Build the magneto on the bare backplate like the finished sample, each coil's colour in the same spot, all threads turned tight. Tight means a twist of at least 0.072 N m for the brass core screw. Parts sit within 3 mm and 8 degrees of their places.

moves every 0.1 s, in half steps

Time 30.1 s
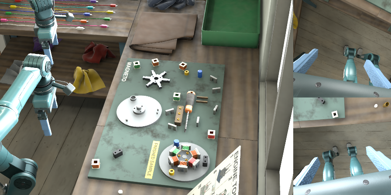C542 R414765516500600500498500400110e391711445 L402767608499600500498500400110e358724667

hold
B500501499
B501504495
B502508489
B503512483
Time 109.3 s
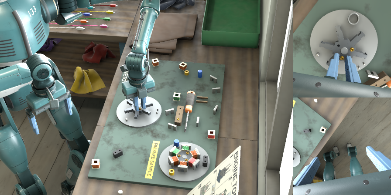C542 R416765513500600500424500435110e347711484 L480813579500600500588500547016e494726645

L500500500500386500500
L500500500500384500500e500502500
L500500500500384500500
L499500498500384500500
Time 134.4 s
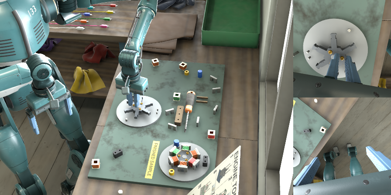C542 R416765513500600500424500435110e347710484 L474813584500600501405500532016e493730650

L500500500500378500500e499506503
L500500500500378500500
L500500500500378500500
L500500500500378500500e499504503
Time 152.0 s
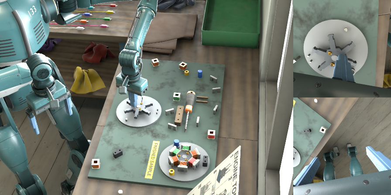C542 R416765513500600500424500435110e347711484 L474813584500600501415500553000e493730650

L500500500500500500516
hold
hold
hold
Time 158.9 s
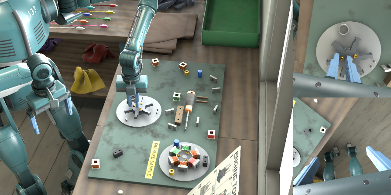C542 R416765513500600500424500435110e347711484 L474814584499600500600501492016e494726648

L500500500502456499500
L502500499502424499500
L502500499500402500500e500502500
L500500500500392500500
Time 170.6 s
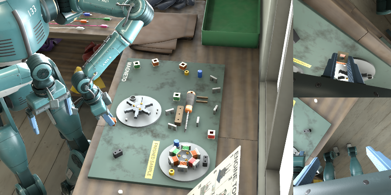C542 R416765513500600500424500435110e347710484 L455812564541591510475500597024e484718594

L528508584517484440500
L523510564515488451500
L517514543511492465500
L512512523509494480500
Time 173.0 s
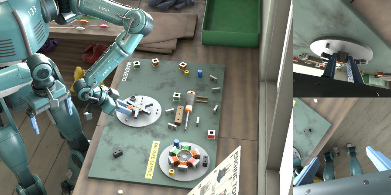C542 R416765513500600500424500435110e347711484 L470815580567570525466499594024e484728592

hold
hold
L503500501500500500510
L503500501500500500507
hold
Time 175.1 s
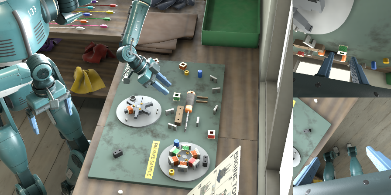C542 R416765513500600500424500435110e347711484 L508811601569571486519500598038e488727666

hold
hold
L508510498
L518520496500498500500e504510491
L526526496e502518492
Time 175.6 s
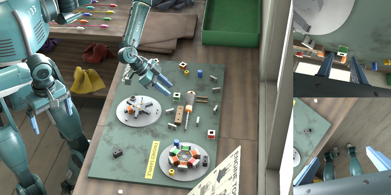C542 R416765513500600500424500435110e347710484 L510813601569571486519500598038e488728665

L526526496e501520490
L524522497e503512489
L518518496500500500462e502512492
L512512497
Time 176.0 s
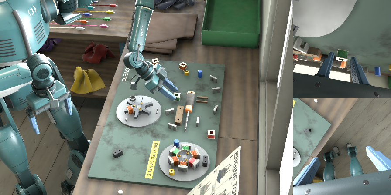C542 R416765513500600500424500435110e347711484 L515818600570571487518500598037e489731663

hold
hold
hold
hold
L498496501
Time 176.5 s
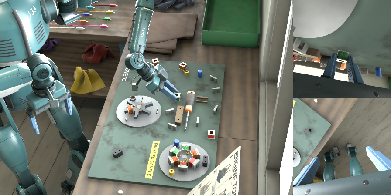C542 R416765513500600500424500435110e347711484 L515819600570571487518500598024e489731663

L497486502501494506500
L493474504501484513500e493494516
L485472509503470528500
L471478518503456543500
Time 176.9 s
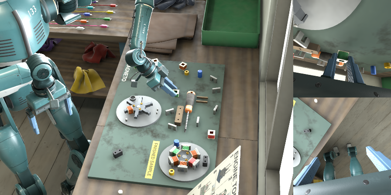C542 R416765513500600500424500435110e347710484 L513815601563578495507500600024e488730665

L459484518496448551500
L452488518492444556500
L448492515486442558500
L448496511481442556500
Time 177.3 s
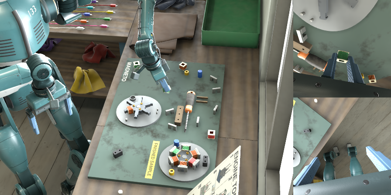C542 R416765513500600500424500435110e347710484 L504812605527596508468501595024e487727668

L447498509474442553500
L448498506469442549500
L450500503464442545500
L452500499461442543500
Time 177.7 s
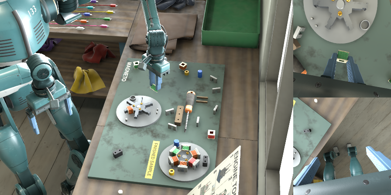C542 R416765513500600500424500435110e347710484 L493811606491599490432501573024e481726677

L456502497456444539500
L459504495453444534500
Re500500500 L461508491450446526500e448498553
L468510489452450520500
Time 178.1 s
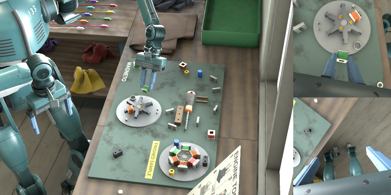C542 R416765513500600500424500435110e347710484 L484812604479585452408500540024e471725689

L479512485461460512500
L490514487474472507500e493502507
L496510490486484504500
L499506498
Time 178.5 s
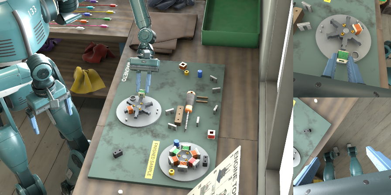C542 R416765513500600500424500435110e347710484 L481815602487571431402500519024e468726692

hold
hold
hold
L499502494498500501500
L496504490497500502500
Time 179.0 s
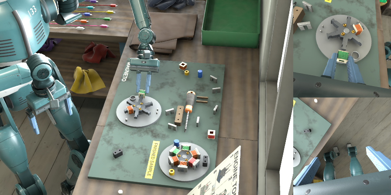C542 R416765513500600500424500435110e347710484 L481815601487571431402499518024e468726691

L498504489
L498502492
L498500492
L496498490
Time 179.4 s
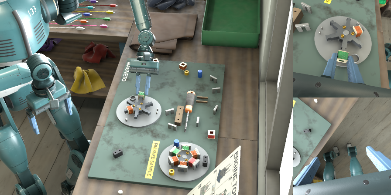C542 R416765513500600500424500435110e347710484 L481815599486570430402499518024e470726690

L498498485
L497500480
L497500476
L494500475
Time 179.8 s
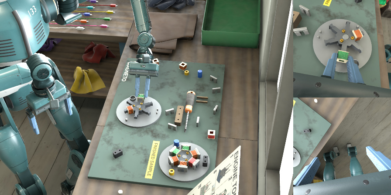C542 R416765513500600500424500435110e347710484 L480815596486570430402499518024e472726688

L494500475
L495498480498500501500
L497498488
L499500494
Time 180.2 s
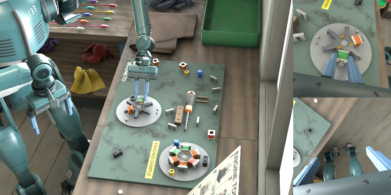C542 R416765513500600500424500435110e347710484 L479815592486570430402499518024e475727685

hold
hold
L499500498500500500510
L499498498500500500507
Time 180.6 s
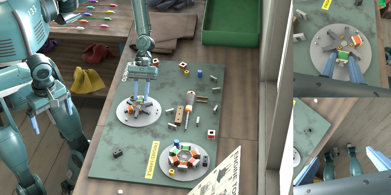C542 R416765513500600500424500435110e347710484 L479815591486570430402499518032e475727684

hold
L500500500
L501498502
L506488513502500499500
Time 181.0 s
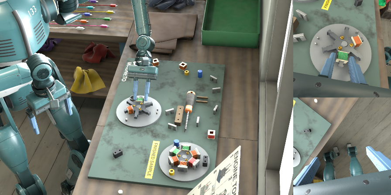C542 R416765513500600500424500435110e347710484 L480815592486570430402499518031e475727685

L513476525504498500500
L542474530513494499500
L576476528523490495513
L603482526532488495500
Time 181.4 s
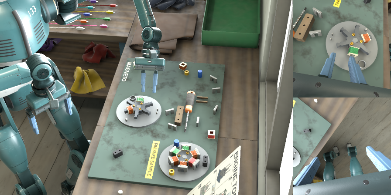C542 R416765513500600500424500435110e347710484 L491810598491578438401499513035e471725689

L615486523535486495500
L619490518534486498500
L621494513534486498500
L621498513534486498500
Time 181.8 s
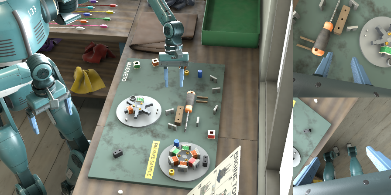C542 R416765513500600500424500435110e347710484 L515808601497591459400499503044e478725682

L619500514534486498500
L619502514534486498500
L618504512534486498500
L611510509535486500500
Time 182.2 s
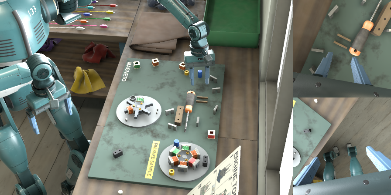C542 R416765513500600500424500435110e347710484 L540808604501598482400499493044e488728666

L597516509533488501500
L572520507526490500500
L548522506519494500500
L524518504512496500500
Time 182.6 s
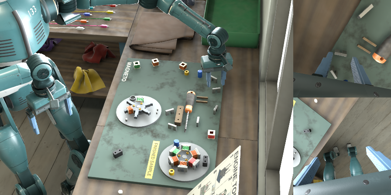C542 R416765513500600500424500435110e347710484 L554812606500600499401500486044e494732645

hold
hold
hold
hold
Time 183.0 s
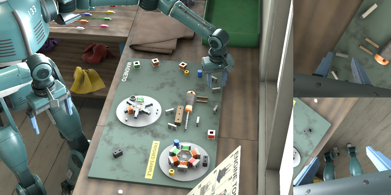C542 R416765513500600500424500435110e347710484 L554813606500600500401500486044e494733643

L500516500
L500530500
L499536498
L499530498498500501460
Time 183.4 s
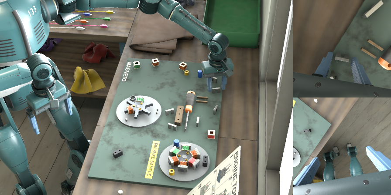C542 R416765513500600500424500435110e347710484 L554818606500600500401500486043e494736641

L498518501498500501460
L500506500500500500462
hold
L499498498
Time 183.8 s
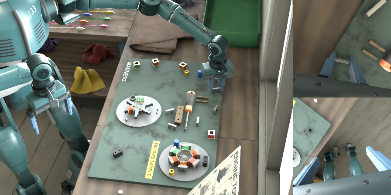C542 R416765513500600500424500435110e347710484 L554820606500600500401500486031e494737640

L496484498500494500500
L488466496500486500500
L465454489500472500500e498462543
L436454480500458500500e493456558
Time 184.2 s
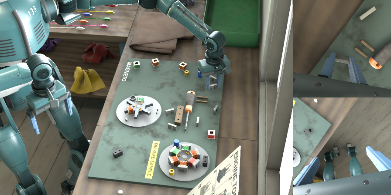C542 R416765513500600500424500435110e347711484 L549813604500600500404500472031e494733645

L415460472498448501500
L404466470498442501500
L396474468498442501500
L393478467498442501500
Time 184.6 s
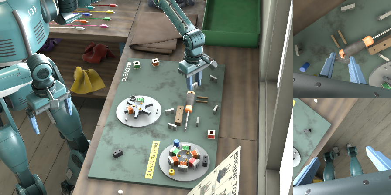C542 R416765513500600500424500435110e347710484 L528806598500600500423500437031e491727657

L392480465498442501500
L392484465498442501500
L392488465499444503500
L392492465499444503500e505492492
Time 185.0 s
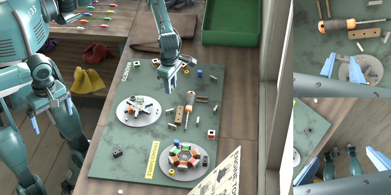C542 R416765513500600500424500435110e347710484 L506803591500600500454500411031e490726661

L392494465499442503500
L392496465498440501500
L392502465498440501500
L393508467501442502500
